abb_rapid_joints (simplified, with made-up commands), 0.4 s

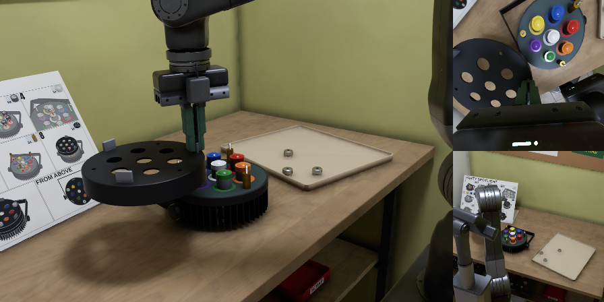R joints -36 21 85 0 74 62, 456 208 181, 0 0 -100, -44 -90 0, 4. Torso joints 401. Base. Camera -49 677 414, 64 -69 -34, -74 -67 -4
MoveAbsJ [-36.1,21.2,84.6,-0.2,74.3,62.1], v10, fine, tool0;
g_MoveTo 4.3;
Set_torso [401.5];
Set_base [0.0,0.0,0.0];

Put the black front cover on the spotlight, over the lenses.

MoveAbsJ [-26.6,17.5,89.4,-0.1,73.3,56.7], v300, fine, tool0;
g_MoveTo 0.0;
Set_base [0.0,0.2,0.0];
